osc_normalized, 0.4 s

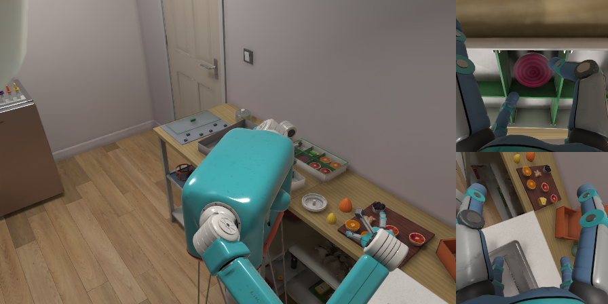R 425 -96 410, -4 77 -64, 100 3 -4, 126, tips 0 -73 123, 72 0 123, 0 72 123, -72 0 123. L -30 641 64, -4 1 -100, 99 10 -4, 57, tips 0 35 123, 92 0 112, 0 -35 123, -91 0 112. Base. Camera 367 -912 1172, -35 77 -54, 92 40 -3

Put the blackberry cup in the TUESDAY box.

[0.000, 0.000, 0.000, 0.000, 0.000, 0.000, -1.00, 0.000, 0.000, 0.000, 0.000, 0.000, 0.000, 0.000, 0.000, 0.000, 0.000, 0.000, 0.000, 0.272, 0.012, 0.272, 0.092, -0.036, -0.296, -0.04, 0.000, 0.027, 0.001, 0.013, 0.000, -0.008, 0.000, -0.031, 0.000, -0.006, 0.000, -0.004, 0.000, 0.000, 0.000]
